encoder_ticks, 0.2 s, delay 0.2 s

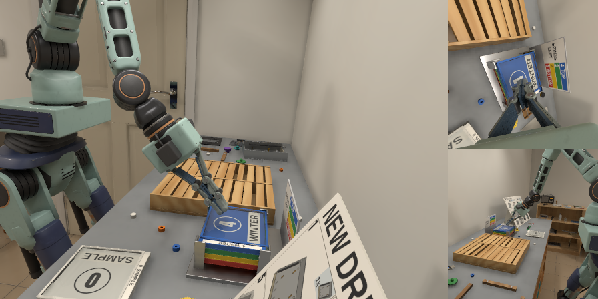R joints 34 42 -2 115 114 26 -55, 567 -248 907, 65 2 -76, 76 2 65, 0. Torso joints 410. Base. Camera 628 -742 1178, -11 95 -29, 99 14 7
2429,2526,2022,3354,3347,2348,1419,0,410,0,0,2048

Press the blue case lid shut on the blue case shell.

2432,2527,2023,3353,3344,2353,1420,0,410,0,0,2048
